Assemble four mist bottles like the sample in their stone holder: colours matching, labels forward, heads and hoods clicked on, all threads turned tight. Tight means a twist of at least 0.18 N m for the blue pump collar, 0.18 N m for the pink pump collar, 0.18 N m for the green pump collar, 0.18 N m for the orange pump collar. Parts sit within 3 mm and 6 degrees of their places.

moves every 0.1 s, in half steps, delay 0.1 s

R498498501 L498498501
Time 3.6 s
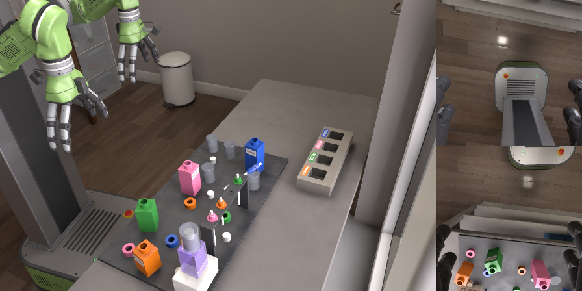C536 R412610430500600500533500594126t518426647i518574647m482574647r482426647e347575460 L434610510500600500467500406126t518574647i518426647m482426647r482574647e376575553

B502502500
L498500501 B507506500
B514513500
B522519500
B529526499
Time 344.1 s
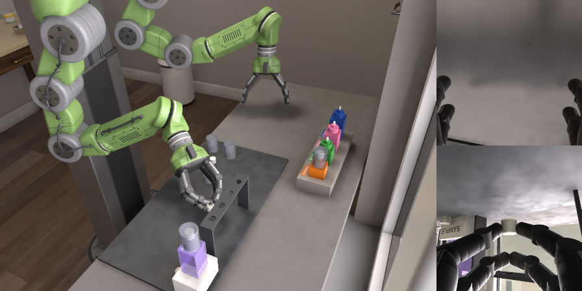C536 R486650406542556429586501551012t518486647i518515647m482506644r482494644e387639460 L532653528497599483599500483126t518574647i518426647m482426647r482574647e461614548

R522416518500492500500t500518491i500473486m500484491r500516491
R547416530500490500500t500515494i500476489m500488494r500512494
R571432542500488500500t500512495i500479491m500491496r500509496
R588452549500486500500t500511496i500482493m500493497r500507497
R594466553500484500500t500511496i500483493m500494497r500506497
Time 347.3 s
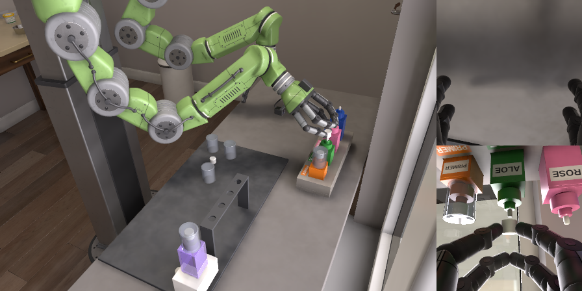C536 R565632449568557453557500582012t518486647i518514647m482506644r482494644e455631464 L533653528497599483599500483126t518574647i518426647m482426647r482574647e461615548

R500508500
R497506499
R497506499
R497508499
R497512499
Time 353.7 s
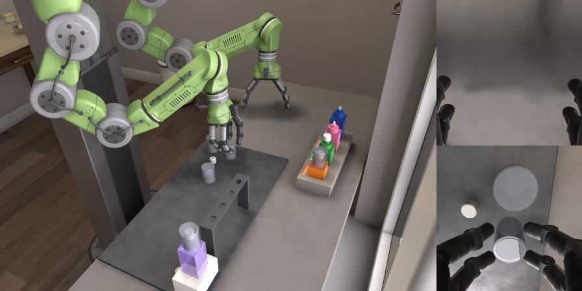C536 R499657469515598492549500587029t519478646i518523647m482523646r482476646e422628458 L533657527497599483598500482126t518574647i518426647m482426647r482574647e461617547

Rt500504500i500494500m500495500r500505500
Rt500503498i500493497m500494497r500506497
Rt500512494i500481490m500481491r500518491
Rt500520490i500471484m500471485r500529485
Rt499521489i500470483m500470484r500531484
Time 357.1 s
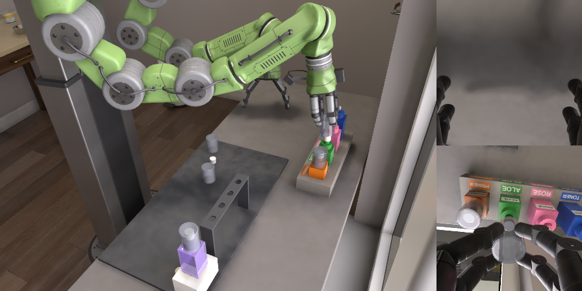C536 R564627450521597492533500594010t520487645i518514646m482514645r482485645e480597455 L533657527497599483598500482126t518574647i518426647m482426647r482574647e461617547

R497502499
R497516499503500496500
R497530499
R497534499504500498500
R497528499
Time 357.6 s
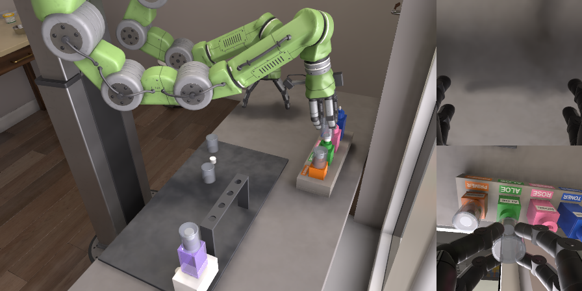C536 R564630450523597494533498594010t520487645i518514646m482514645r482485645e479600455 L533657527497599483598500482126t518574647i518426647m482426647r482574647e461617547

R497520499
R500512500
R502504499
R504500498
R503504496502500504500
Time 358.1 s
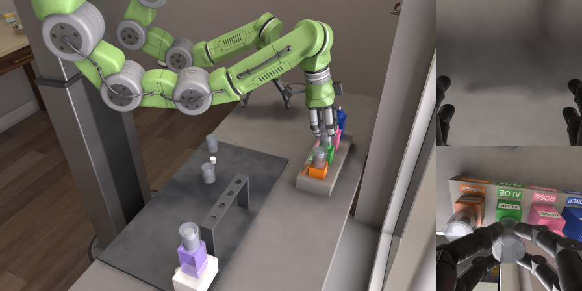C536 R564635450523597495533497594010t520487645i518514646m482514645r482485645e478603455 L533657527497599483598500482126t518574647i518426647m482426647r482574647e461617547

R503508496503500510500
R504512498505498513500
R502516499505500513500
R500518500504500507500
R497518499
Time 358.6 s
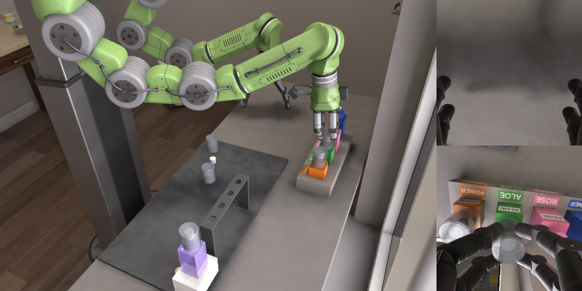C536 R565638449514599497533498594010t520487645i518514646m482514645r482485645e482599454 L533657527497599483598500482126t518574647i518426647m482426647r482574647e461617547

R497520499
R497526499
R497528499
hold
hold
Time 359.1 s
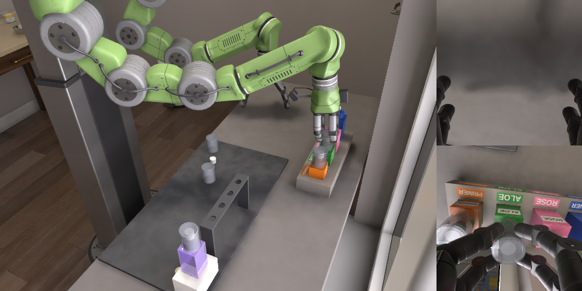C536 R565639449515599498533497594009t520488645i518513645m482514645r482485645e483599454 L532657527497599483598500482126t518574647i518426647m482426647r482574647e461617547

R497512499
R497500499499500503500t499517492r500528486
R497498499t499511495i500480490m500480491r500520491
R497500499500498500500t499498500i500497498m500497498r500504498
Rt499489502i500510501m500509501r500492501
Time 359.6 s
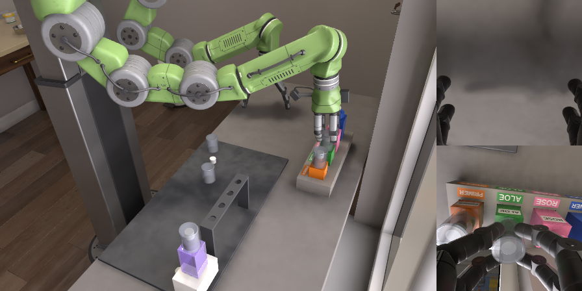C536 R565639449513599498533497594010t520488645i518514646m482514645r482484645e483599454 L533658527497599483598500482126t518574647i518426647m482426647r482574647e461617547

Rt499488502i500512501m500511501r500491501
R497500499t498488502i500512501m500511502r500490502
Rt499495501i500506501m500506501r500495501
Rt499500500i500501500m500501500r500499500
hold
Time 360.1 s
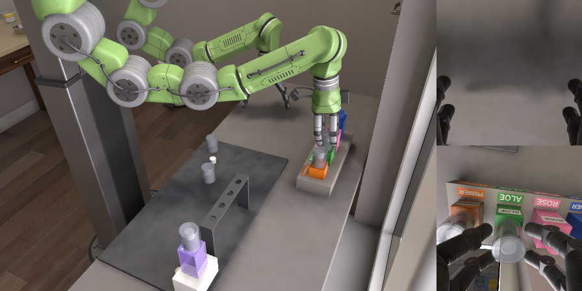C536 R565639449513599498533497594036t518473647i518526647m482526647r482474647e483599453 L533657527497599483598500482126t518574647i518426647m482426647r482574647e461617547

R496494500
R496474500498500501500
R491456496496500500500
R469456478495500498500
R442474456495500494500
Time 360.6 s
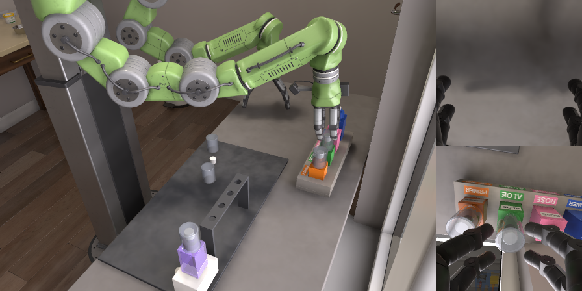C536 R564633448514599496533499595034t518475647i518525647m482525646r482475646e483597454 L533657527497599483598500482126t518574647i518426647m482426647r482574647e461617547

R418486436494498483500
R403492424491498473500
R390494417487500466500
R387496414485500463500t500501500i500499500m500499500r500501500
R384498413486500464500t500504499i500495499m500496499r500504499
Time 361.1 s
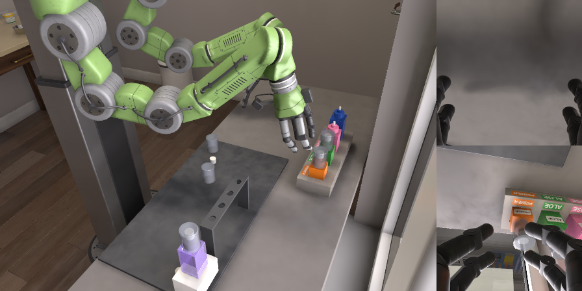C536 R542630430535593489532499595034t518475647i518525647m482525646r482475646e461612449 L533657527497598483598500482126t518574647i518426647m482426647r482574647e461617547

R384500413488502468500t500501500i500499500m500499500r500501500
R385502415492504479500t500503499i500496499m500496499r500504499
R385504415495506491500t500500501i500500501m500500501r500500501
R386506417500508504500t500503499i500496499m500497499r500503499
R386508417503510514500t500499501i500501501m500501501r500499501
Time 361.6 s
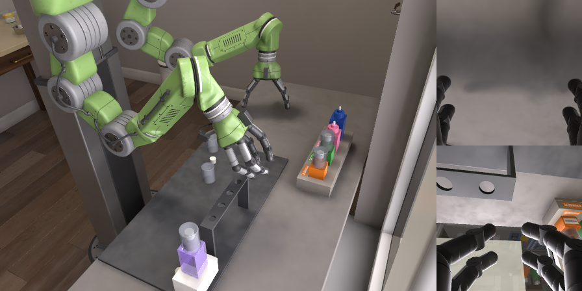C536 R514630408553583482534499594028t518478647i518522646m482522646r482478646e431628448 L533657527497598483598500482126t518574647i518426647m482426647r482574647e461617547

R387510418508512525500
R387514418512512532500
R388520420515512535500i500501500
R389526424515512535500
R398532433514510531500
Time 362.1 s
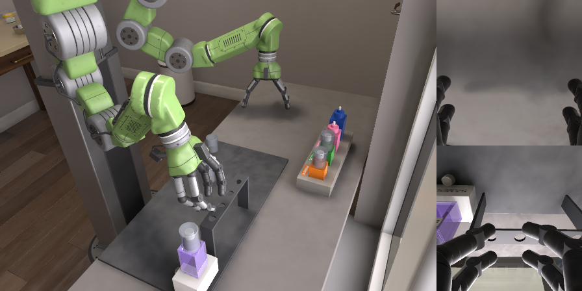C536 R485634388531594487542499591029t518477647i518523647m482523647r482477647e425621445 L533657527497599483598500482126t518574647i518426647m482426647r482574647e461617547

R409536441510506524500e492464484 Le500502500
R421554446507504519500
R432574445505504513500
R458576456
R488558472
